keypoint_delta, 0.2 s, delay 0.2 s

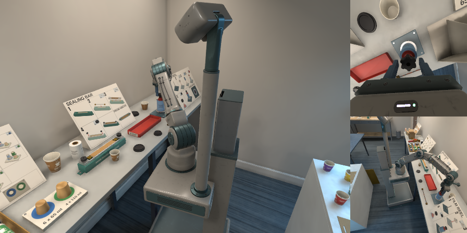R -104 529 1468, 1 100 -1, 73 0 68, 56. Base. Camera 694, 1 44 90, 100 -1 0

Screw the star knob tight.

R500500501502501498499501501 B500500500
